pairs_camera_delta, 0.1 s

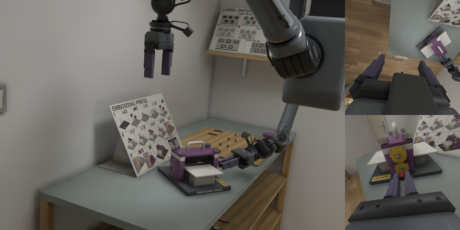R 207 203 1641, -89 28 -37, -43 -24 87, 16. L -46 -131 1240, -8 97 23, 47 -17 87, 94. Base. Camera 1459, 8 -97 -23

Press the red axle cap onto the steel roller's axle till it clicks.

R: position x=+0 y=+0 z=+0 rotation rx=+0.0 ry=+0.0 rz=-0.1 grip=-16 | L: position x=+0 y=+0 z=+0 | base forward=+0 left=+0 turn_left=+0.0
